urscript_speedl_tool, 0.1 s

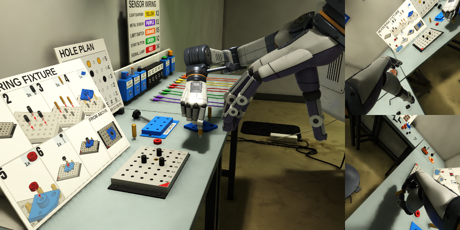R 79 351 887, 0 100 0, -13 0 -99, 2, tips 18 34 106, 19 58 108, 7 44 66, -10 40 58, -21 40 53. L 143 163 417, 0 100 0, 91 0 -43, 96, tips 15 12 123, 21 -106 124, 4 -106 125, -13 -107 122, -28 -104 102. Base. Camera 415, 0 33 94, 100 1 0

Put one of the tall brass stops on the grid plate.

speedl(in_tool([0.000, 0.000, 0.000, 0.00, 0.00, 0.00]), a=5) # right
rq_move(255) # right
set_thumb([0.000, 0.000, 0.000]) # right
set_index([0.000, 0.000, 0.000]) # right
set_middle([0.000, 0.010, -0.015]) # right
set_ring([-0.009, 0.007, -0.003]) # right
set_little([0.000, 0.000, 0.000]) # right
speedl(in_tool([0.000, 0.000, 0.000, 0.00, 0.00, 0.00]), a=5) # left
rq_move(0) # left
set_thumb([0.000, 0.000, 0.000]) # left
set_index([0.000, 0.000, 0.000]) # left
set_middle([0.000, 0.000, 0.000]) # left
set_ring([0.000, 0.000, 0.000]) # left
set_little([0.000, 0.000, 0.000]) # left
set_base([0.000, 0.000, 0.00])
